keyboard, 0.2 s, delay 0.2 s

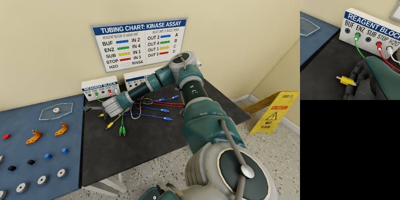R -262 533 383, -31 95 -8, -33 -3 94, 0, tips 18 35 104, 19 57 106, 6 44 70, -9 40 62, -21 40 56. Base. Head -41 46. Camera 528, 0 72 69, 100 0 0

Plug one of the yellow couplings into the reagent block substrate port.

> thumb 0 1 0 middle 0 0 -1 ring 0 0 -1 little 0 0 -1
